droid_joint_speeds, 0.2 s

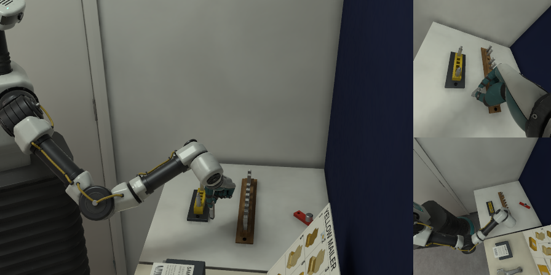R joints 29 44 85 69 -88 -27, 510 -414 108, -9 14 -99, 85 53 -1, 2, tips 15 33 124, 16 55 125, 7 44 67, -10 40 59, -21 40 54. Torso joints 375. Base. Camera -86 -1623 1081, 38 79 -48, 90 -44 -1

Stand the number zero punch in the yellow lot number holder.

[-0.20, -0.11, 0.48, -0.45, 0.24, 0.90, 1.00, 0.000, 0.000, 0.000, 0.000, 0.000, 0.000, 0.000, 0.000, -0.007, 0.000, 0.003, -0.005, -0.001, 0.003, -0.005, 0.000, 0.000, 0.000, 0.00]
